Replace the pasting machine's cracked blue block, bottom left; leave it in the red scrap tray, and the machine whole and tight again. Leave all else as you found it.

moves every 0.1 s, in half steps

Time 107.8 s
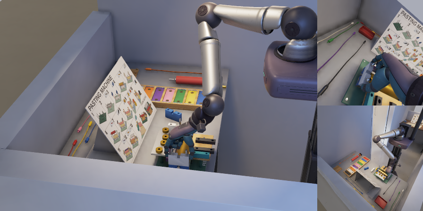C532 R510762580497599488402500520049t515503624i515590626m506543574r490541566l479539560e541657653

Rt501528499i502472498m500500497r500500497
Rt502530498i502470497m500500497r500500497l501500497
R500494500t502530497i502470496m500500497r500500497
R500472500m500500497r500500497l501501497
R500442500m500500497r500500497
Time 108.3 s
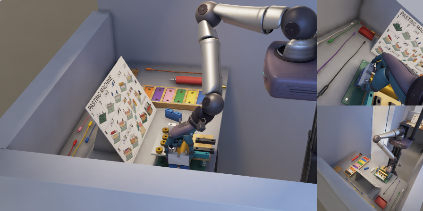C532 R510760580498599488402500520047t515503625i514588626m506543569r490540561l479539555e541656653

R503410501t501531497i503471497m500500497r500500497l500500498e504428516
R503388501t502530497i503472497m500500497r500501497l500500498
R502374499e514402518
R499378494t502529497i502473497m500501497r500501498l500501498e512400510
R484426472e492448484
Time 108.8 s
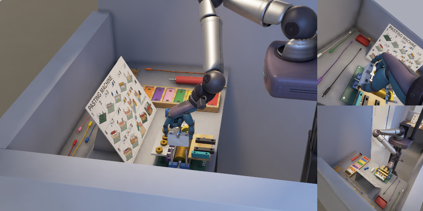C532 R509736579497599488402500520047t515503624i515588626m506544564r490541557l479540552e542639656

R469486448t501527498i502475498r500501498l500501499e466500457
R457544430t501525498i501476498m500501499l500501499e448552434
R453574423t501524499i501478499r499501499l500501499
R456590424t501523499
R457594425i502479499r500501500e458586418
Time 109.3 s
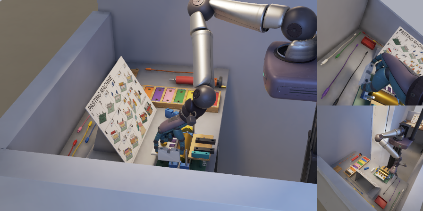C532 R501745566498599488402500520048t515504624i515589626m506545563r490542556l478541551e533646644

R455596426t501525499i502476498r500501500e467588418
R457596430t501527498i502474497e475586421
R466600443e485584427
R477598460e494576440
R487584480t501526498i501476498e501562459
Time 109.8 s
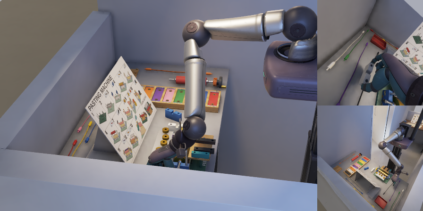C532 R492766553498599488402500520048t515503624i515588625m506545563r490543556l478542551e528663628

R496566493t501524499i501477499e505548475
R500540500t501523499i501479499
Rt501522499
Rt501524499i502476499
Ri502476498
hold
Rt501526498i502474498
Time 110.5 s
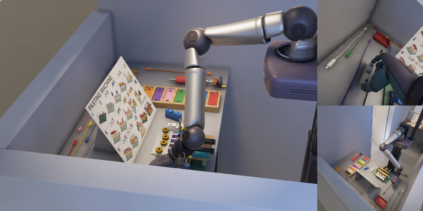C532 R492775552498599488402500520049t516503624i515589625m506545563r490543556l478542551e529670624

Rt501513500i501487500
R503498501t500501500i500501500
R503496501t500498500i500503500
Rt500496500i500504500
R503470501t500494500i500506500m500499503r500499502l500499501
R503428501m500499506r500500504l501497503
R506390508m500500506r500499504l501498505e491424531
R520376521502500499500m500500506r500497504e497414542
